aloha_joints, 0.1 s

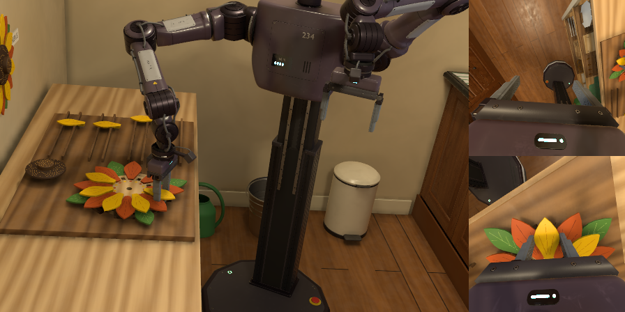R joints 75 51 -99 95 -70 -11 -141, 458 -256 60, 0 0 -100, 100 6 0, 50. L joints -26 144 43 106 -77 45 144, 454 236 422, 0 0 -100, 0 -100 0, 110. Torso joints 859. Base. Camera 1788 412 980, -84 -29 -46, -37 92 10
[-0.458, 2.506, 0.749, 1.847, -1.343, 0.779, 2.505, 1.00, 1.313, 0.892, -1.734, 1.655, -1.218, -0.190, -2.456, 0.46, 0.859, 0.000, 0.000, 0.000]

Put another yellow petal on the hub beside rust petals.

[-0.459, 2.506, 0.749, 1.847, -1.343, 0.780, 2.505, 1.00, 1.312, 0.891, -1.734, 1.653, -1.217, -0.192, -2.456, 0.60, 0.859, 0.000, 0.000, 0.000]
